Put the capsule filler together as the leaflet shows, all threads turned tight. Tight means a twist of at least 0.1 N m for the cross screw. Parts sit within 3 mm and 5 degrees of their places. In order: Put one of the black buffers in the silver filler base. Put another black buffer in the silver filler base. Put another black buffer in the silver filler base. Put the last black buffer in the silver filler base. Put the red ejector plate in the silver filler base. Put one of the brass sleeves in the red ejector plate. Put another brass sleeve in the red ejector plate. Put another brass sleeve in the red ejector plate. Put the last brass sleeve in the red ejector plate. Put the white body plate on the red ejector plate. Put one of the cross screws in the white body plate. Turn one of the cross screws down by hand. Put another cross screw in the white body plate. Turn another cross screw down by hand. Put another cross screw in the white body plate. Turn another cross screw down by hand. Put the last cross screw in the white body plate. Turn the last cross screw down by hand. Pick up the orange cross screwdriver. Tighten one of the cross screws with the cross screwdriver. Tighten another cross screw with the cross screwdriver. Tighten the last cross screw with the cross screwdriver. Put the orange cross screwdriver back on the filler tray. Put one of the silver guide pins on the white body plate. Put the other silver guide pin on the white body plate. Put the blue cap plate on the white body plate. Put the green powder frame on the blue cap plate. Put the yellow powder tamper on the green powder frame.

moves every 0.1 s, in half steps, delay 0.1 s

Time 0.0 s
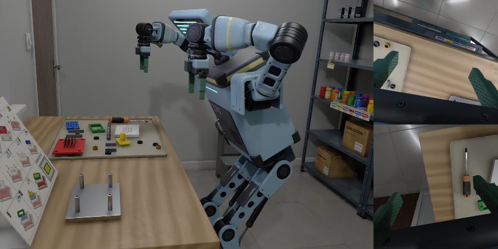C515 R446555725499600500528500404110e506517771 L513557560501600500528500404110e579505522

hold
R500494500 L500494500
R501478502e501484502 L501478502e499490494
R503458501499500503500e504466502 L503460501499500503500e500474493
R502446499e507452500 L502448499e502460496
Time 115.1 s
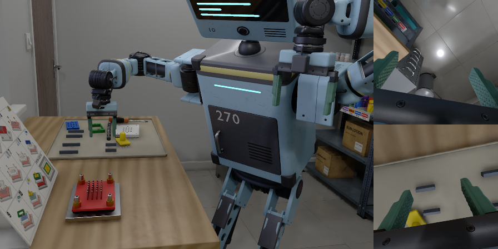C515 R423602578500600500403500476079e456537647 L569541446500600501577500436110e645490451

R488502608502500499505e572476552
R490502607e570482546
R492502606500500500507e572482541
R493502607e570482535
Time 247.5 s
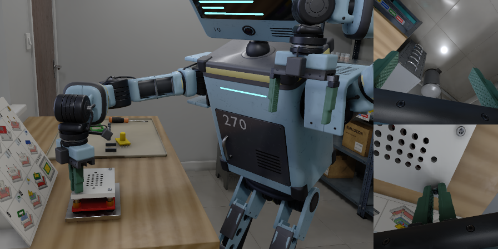C515 R434603457501600500562499422010e445552533 L561541426501600501569500428110e637490423

R498500501501612502500
R498500501501612502500
R497500502501614502500
R497500502500614500500e503514498
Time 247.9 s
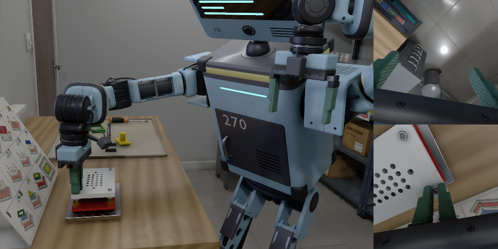C515 R434603457500600500473500404010e445554533 L561541426501600501569500428110e637490423

R498500504503614501500
R498500504503614501500
R498500504503612501500
R498500504501612502500
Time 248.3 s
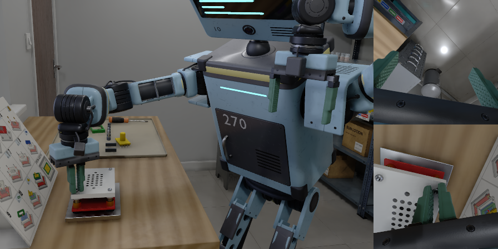C515 R434603456501600500415500447010e446556533 L561541426501600501569500428110e637489423

R498500504503614501500
R499500505503614501500
R500500504503612501500
R500500504503614501500
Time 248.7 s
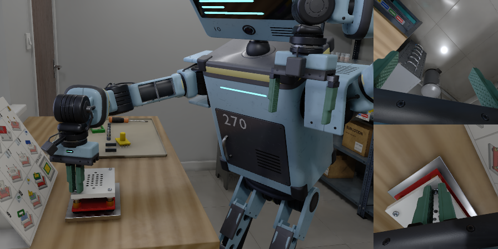C515 R434603456501600499407501537010e446558532 L561541426501600501569500428110e637489423

R500500504503614501500
R500500504503612501500
R500500504503612501500
R502498503503614501500
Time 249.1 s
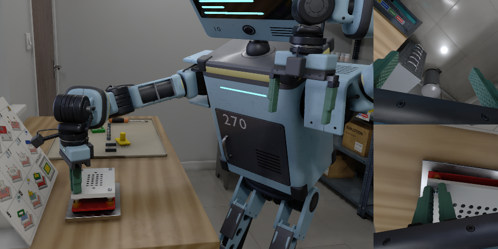C515 R433603457500600499465501594010e447560532 L561541426501600501569500428110e637489423

R502498503503614501500
R502498503502612499500
R501498502502612499500
R501498502503614501500e508518493
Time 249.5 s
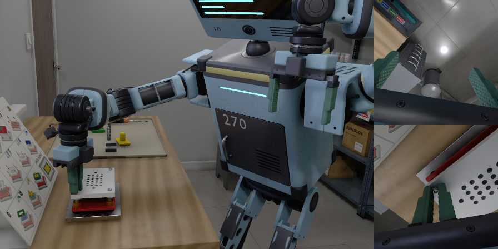C515 R433603457501600500546500589010e448562532 L561541426501600501569500428110e637489423

R501498502501614502500
R503498501500612500500
R500498500500598500510
R500498500500520500506
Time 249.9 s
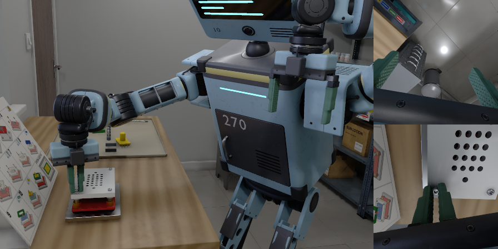C515 R434603457500600500593500536010e449565531 L561541426501600501569500428110e637490423

R502500499500436500500
R500500500500396500500
R500500500500388500500
R500500500499386498500
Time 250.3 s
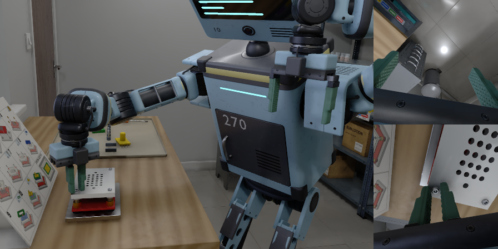C515 R434603457500600500570500572016e448564531 L561541426501600501569500428110e637490423

R500500500499386498500
R500500500500388500500
R500500500500388500500
R500500500499386498500
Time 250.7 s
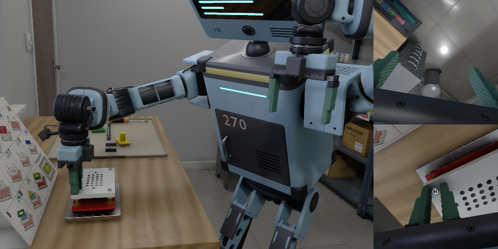C515 R434603457500600500493500600016e447561532 L561541426501600501569500428110e637490423

R500502500499386498500
R500500500500388500500
R500498500500388500500
R500500500499388498500
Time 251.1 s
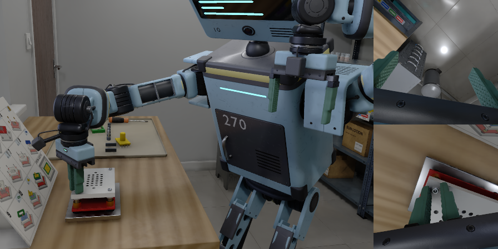C515 R434603457500600501421500561016e446559532 L561541426501600501569500428110e637490423

R498500501499388498500
R500500500499386498500
R500500500497386499500
R500500500497388499500
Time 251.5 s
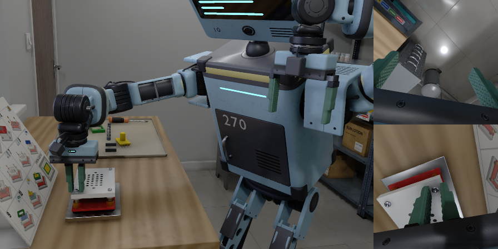C515 R434603457501600500402501482016e446556532 L561541426501600501569500428110e637490423

R500500500500388500500
R500500500500388500500
R500500500499386498500
R500500500499386498500
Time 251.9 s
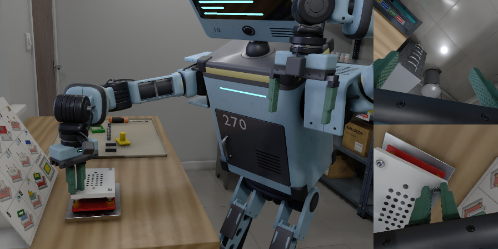C515 R434603457501600500456500410016e445554533 L561541426501600501569500428110e637490423

R500500500500388500500
R500500500500388500500
R500500500499386498500
R500500500499388498500
